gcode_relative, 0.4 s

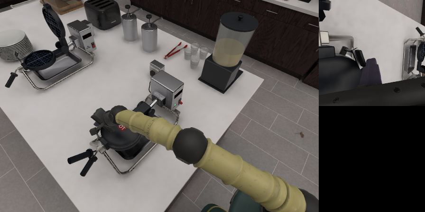R 846 191 217, 66 20 -73, 70 21 69, 0. Camera 324 353 956, 40 -47 -79, -75 -66 2

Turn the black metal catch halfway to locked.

G91 G1 X-2.4 Y-0.1 Z4.9
